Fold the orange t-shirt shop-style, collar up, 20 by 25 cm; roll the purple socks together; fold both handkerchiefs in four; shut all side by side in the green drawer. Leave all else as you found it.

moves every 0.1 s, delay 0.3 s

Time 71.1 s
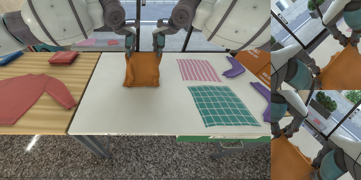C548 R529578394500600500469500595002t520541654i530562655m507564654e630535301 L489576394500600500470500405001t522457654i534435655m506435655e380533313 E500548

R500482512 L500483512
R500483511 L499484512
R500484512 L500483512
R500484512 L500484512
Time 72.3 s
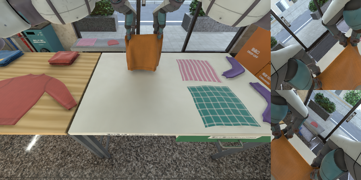C548 R529558408500600500469500595001t520541654i530562655m507564654e621527307 L489557408500600500469500405001t522457654i534435655m506435655e389525317 E500548

hold
hold
hold
hold
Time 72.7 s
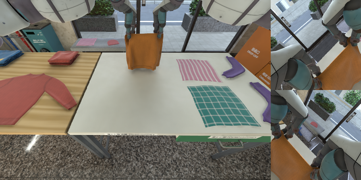C548 R529558408500600500469500595001t520541654i530562655m507564654e621527308 L489557408500600500470500405001t522457654i534435655m506435655e389524317 E500548

hold
hold
hold
hold
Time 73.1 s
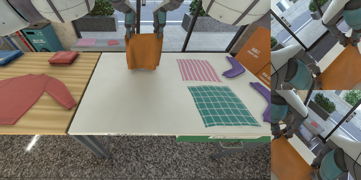C548 R529558408500600500469500595001t520541654i530562655m507564654e621527308 L489557408500600500470500405001t522457654i534435655m506435655e388524317 E500548

hold
hold
hold
hold
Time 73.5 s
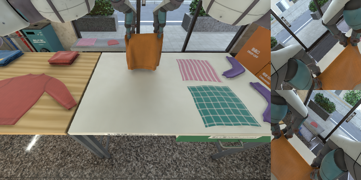C548 R529558408500600500469500595001t520541654i530562655m507564654e621527308 L489557408500600500470500405001t522457654i534435655m506435655e388524317 E500548

R500502495 L500502495
R500504490 L500504490
R501506485 L499506485
R500507482 L500507482
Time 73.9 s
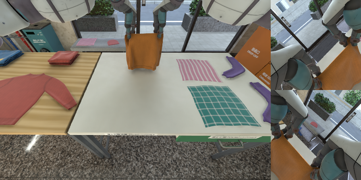C548 R529558408500600500469500595001t520541654i530562655m507564654e621527308 L489557408500600500470500405001t522457654i534435655m506435655e388524317 E500548

R500509480 L500509480
R500510479 L499509479
R500510479e512502490 L499509479e488501493
R500509479e513501489 L500508479
